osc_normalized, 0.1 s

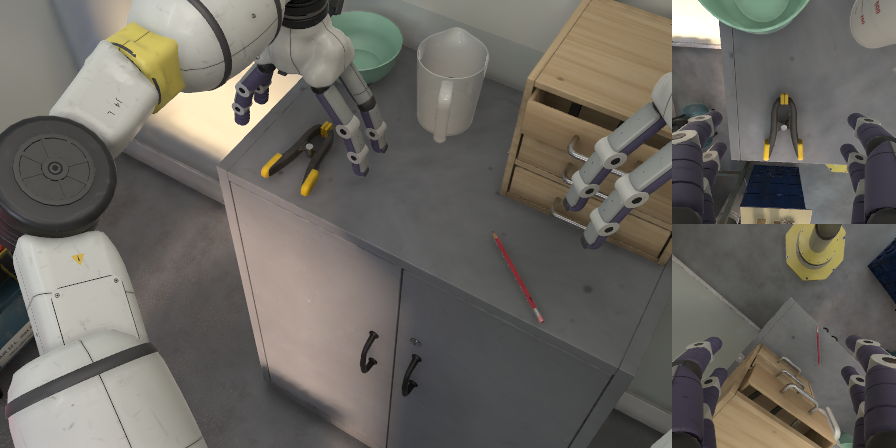R 675 0 249, 0 0 -100, -46 89 0, 202, tips 29 -117 235, 29 116 235, -29 116 235, -29 -116 235. L 836 539 70, 0 0 -100, -24 -97 0, 202, tips 29 119 234, 29 -116 235, -29 -116 235, -29 116 235. Camera 1 220 985, 57 19 -80, 29 -96 -2

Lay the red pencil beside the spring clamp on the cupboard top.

[-0.002, -0.011, 0.000, 0.000, 0.000, 0.000, -1.00, 0.000, 0.000, 0.000, 0.000, 0.000, 0.000, 0.000, 0.000, 0.000, 0.000, 0.000, 0.000, -0.008, -0.014, 0.000, 0.000, 0.000, 0.000, -1.00, 0.000, -0.041, -0.001, 0.000, 0.036, 0.001, 0.000, 0.036, 0.001, 0.000, -0.036, 0.001]
